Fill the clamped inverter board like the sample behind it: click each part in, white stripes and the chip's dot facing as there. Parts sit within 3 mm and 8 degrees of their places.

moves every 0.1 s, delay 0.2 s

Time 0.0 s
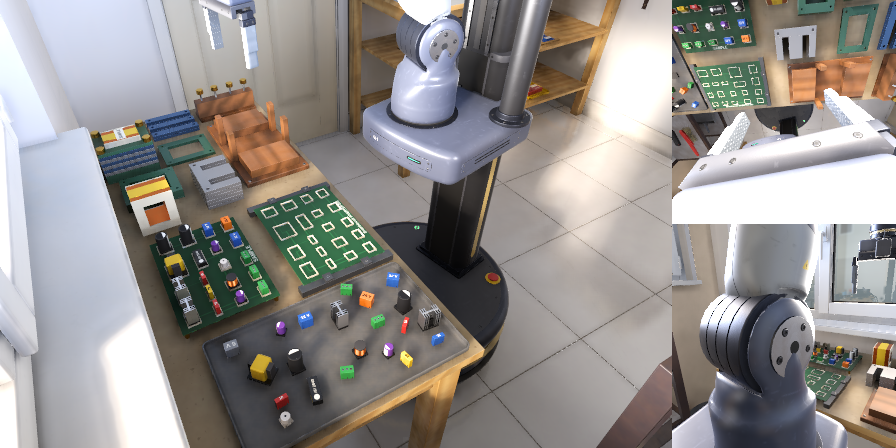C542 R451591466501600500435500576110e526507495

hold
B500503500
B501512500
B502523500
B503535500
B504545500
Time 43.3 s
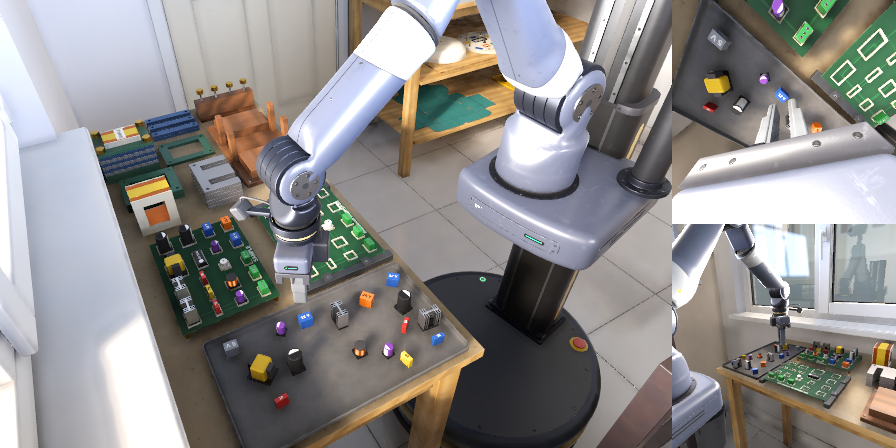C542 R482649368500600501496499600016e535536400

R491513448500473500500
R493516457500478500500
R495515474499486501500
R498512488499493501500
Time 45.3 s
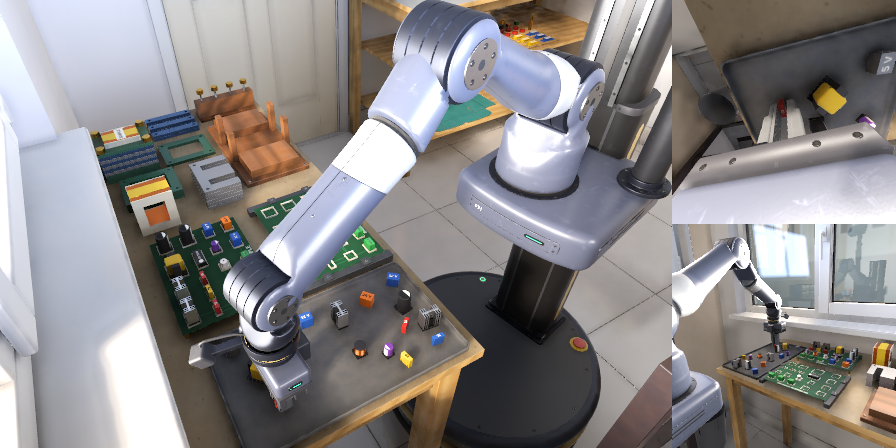C542 R477665338500600500445500584007e530557384

R500491501
R501483504500502500500
R502475516500508500500
R503470529500516500500
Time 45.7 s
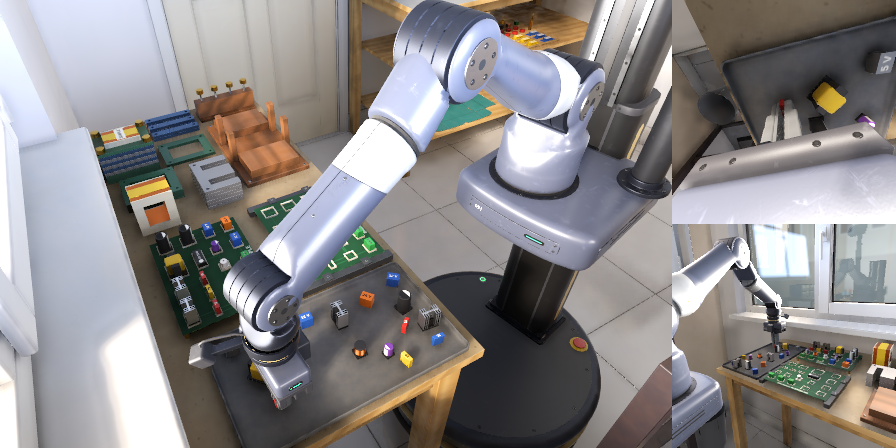C542 R477662338500600500445500584006e531555385

R505471544500525500500
R506478554500530499500
R506485560500533499500
R507490562500535500500
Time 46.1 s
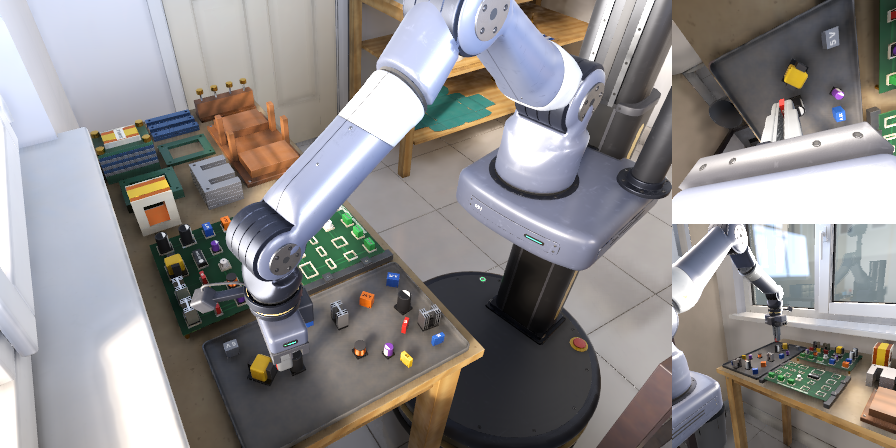C542 R478651353500600500471500596006e534540396

R507494562500535500500
R507497562500535500500
R507501562500535500500
R507503562500535500500
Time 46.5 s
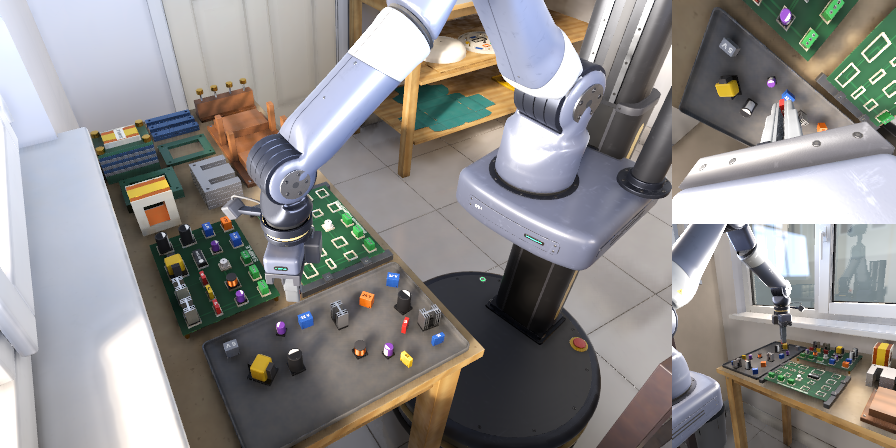C542 R481647376500600500517500599006e536531407

R506507561500534500500
R506511558501533500500
R505516551501529500500
R504519540500523500500
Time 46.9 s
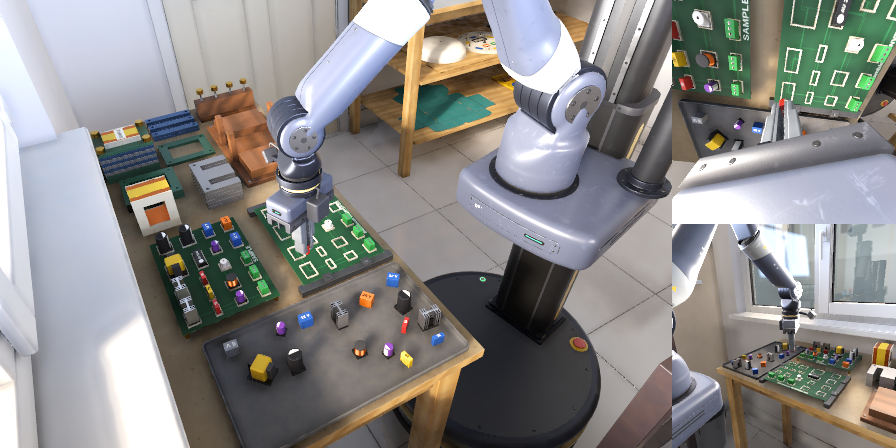C542 R483649402500600499564501577006e536526420

R503518525500514500500
R502515512501506500500
R501508503501502500500
R500502501
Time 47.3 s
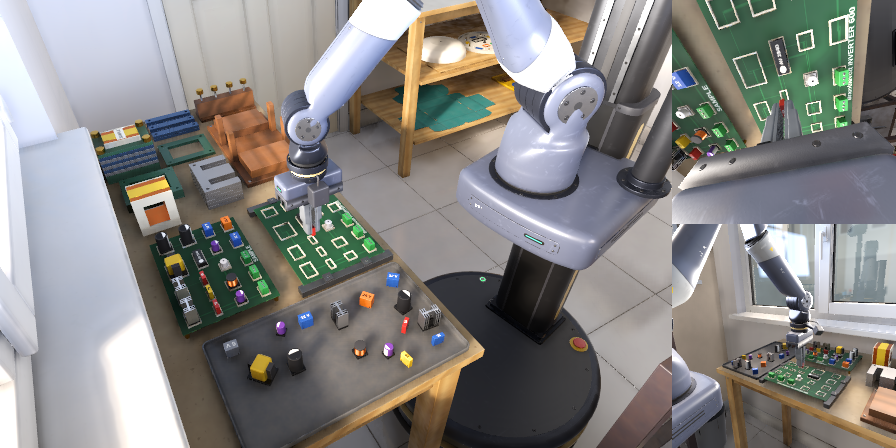C542 R485656420500600499586500550006e532527428

R500499500
hold
hold
hold
hold
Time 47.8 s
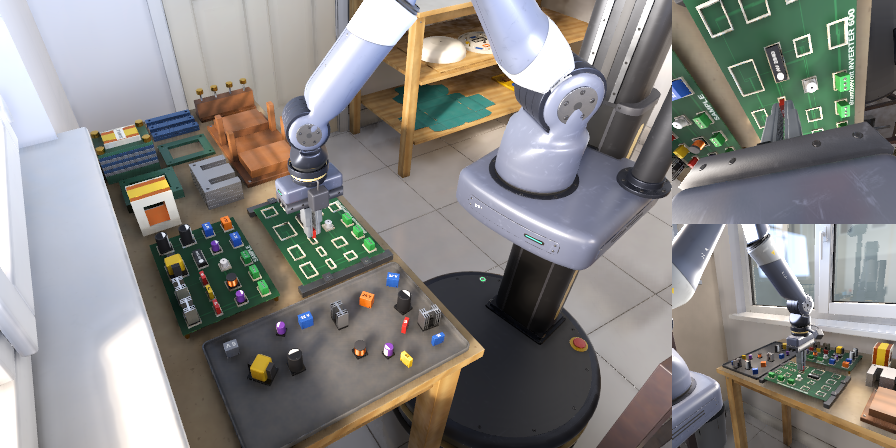C542 R485659421500600500587500549006e531528428

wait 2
R501501498
R501502497
R501503498
R500505500
R500507501
R500509501
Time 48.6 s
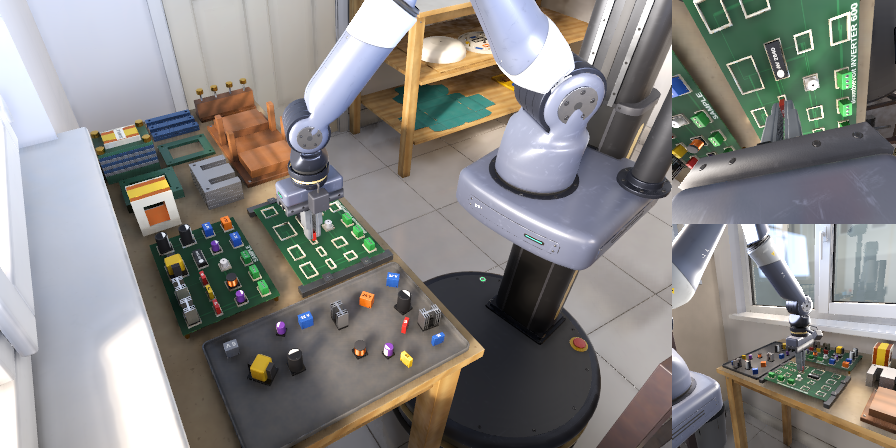C542 R485660420500600500587500549006e530529428

R501512500
R501518500
R501519500
hold
